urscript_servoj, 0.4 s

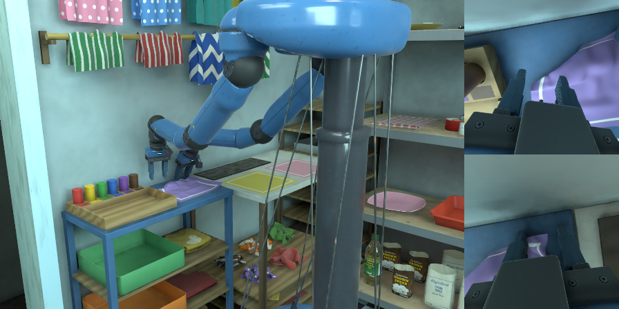R joints -13 37 52 -7 -62 15, 728 -88 748, 45 0 -89, 0 -100 0, 46. L joints -13 43 54 1 -89 -7, 685 77 796, 12 -4 -99, -33 -94 0, 46. Torso joints 598. Base. Camera -748 1151 1323, 66 -71 -24, -73 -68 -1
servoj([-0.2289, 0.6377, 0.9058, -0.1172, -1.0866, 0.2610]) # right
rq_move(131) # right
servoj([-0.2212, 0.7429, 0.9349, 0.0117, -1.5477, -0.1196]) # left
rq_move(130) # left
set_torso([0.598])
set_base([0.000, 0.000, 0.0000])

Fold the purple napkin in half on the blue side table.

servoj([-0.2222, 0.6106, 0.9770, -0.1110, -1.1331, 0.2472]) # right
servoj([-0.2195, 0.7320, 0.9569, 0.0329, -1.5698, -0.3037]) # left
set_base([0.000, 0.000, -0.0002])
